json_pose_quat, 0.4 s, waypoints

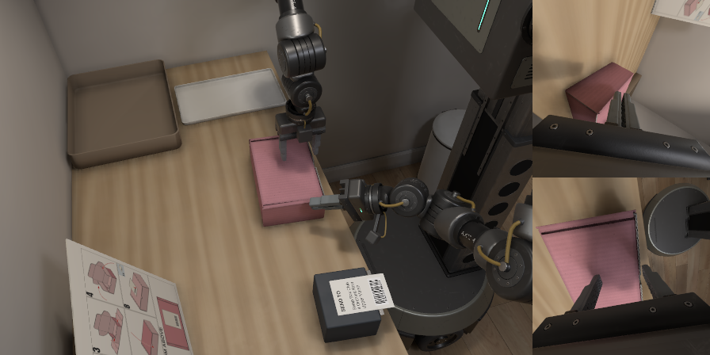R 459 -16 897, 0 0 -100, -100 0 0, 71. L 468 147 894, 82 -44 -37, 42 0 91, 3. Camera 713 779 1770, -13 -64 -76, -97 24 -3
{"right": {"position": [0.459, -0.016, 0.897], "rotation": [0.000, -0.705, 0.709, 0.000], "gripper": 0.071}, "left": {"position": [0.468, 0.147, 0.894], "rotation": [0.506, 0.664, 0.496, 0.237], "gripper": 0.003}}

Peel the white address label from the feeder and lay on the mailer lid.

{"right": {"position": [0.524, -0.033, 0.940], "rotation": [-0.001, -0.686, 0.728, 0.000], "gripper": 0.013}, "left": {"position": [0.426, 0.219, 0.932], "rotation": [0.518, 0.636, 0.482, 0.309], "gripper": 0.020}}
